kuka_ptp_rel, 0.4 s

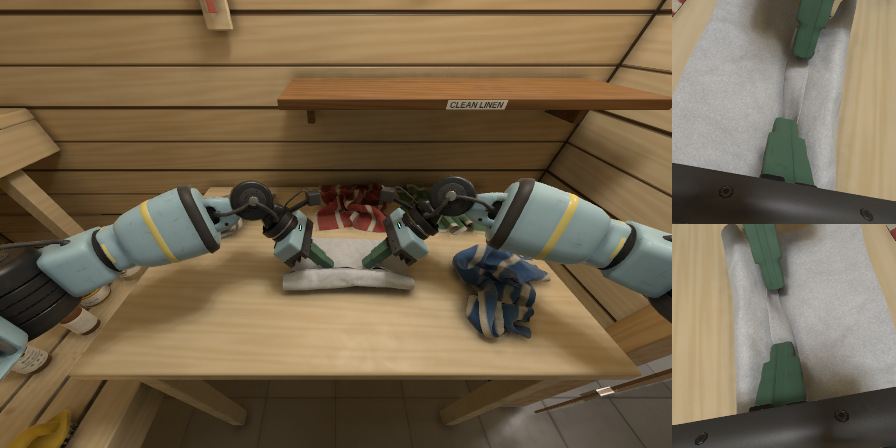R joints 112 39 -84 94 -67 61 -41, 533 -72 836, -10 65 -75, 99 -1 -13, 0. L joints 108 31 -79 91 -74 63 -36, 536 19 828, -10 -65 -75, -99 0 13, 0. Torso joints 316. Base. Head 0 42. Camera 226 0 1223, 74 0 -67, 0 -100 0

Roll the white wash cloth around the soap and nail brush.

R: PTP_REL {A1 -0.33, A2 -0.23, A3 -0.05, A4 -0.58, A5 -0.05, A6 -0.06, A7 -0.50}
R: GRIP(0.3)
L: PTP_REL {A1 0.00, A2 -0.24, A3 0.07, A4 -0.64, A5 0.15, A6 0.18, A7 -0.41}
L: GRIP(0.2)
